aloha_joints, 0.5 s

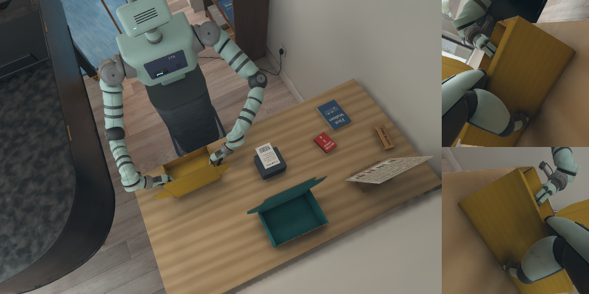R joints 37 31 -7 75 109 -95 -60, 551 -206 18, 27 22 -94, -7 98 21, 4, tips 11 32 103, 18 48 104, 4 49 105. L joints 61 40 -62 80 111 -44 -55, 548 37 22, 27 -20 -94, 4 98 -20, 4, tips 13 -32 103, 17 -49 105, 3 -49 105. Torso joints 223. Base. Camera 1002 30 1250, -40 5 -92, 36 93 -11
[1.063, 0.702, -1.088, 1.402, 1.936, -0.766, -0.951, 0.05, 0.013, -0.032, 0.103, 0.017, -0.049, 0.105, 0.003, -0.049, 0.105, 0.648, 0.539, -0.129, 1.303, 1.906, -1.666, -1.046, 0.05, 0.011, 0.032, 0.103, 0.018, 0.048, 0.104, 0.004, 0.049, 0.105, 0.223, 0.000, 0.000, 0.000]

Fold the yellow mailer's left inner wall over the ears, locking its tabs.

[1.098, 0.711, -1.117, 1.424, 1.934, -0.745, -0.919, 0.00, 0.015, -0.045, 0.097, 0.017, -0.039, 0.101, 0.004, -0.044, 0.103, 0.638, 0.530, -0.123, 1.293, 1.897, -1.659, -1.077, 0.00, 0.015, 0.049, 0.096, 0.017, 0.039, 0.100, 0.004, 0.044, 0.103, 0.222, 0.000, 0.000, 0.000]
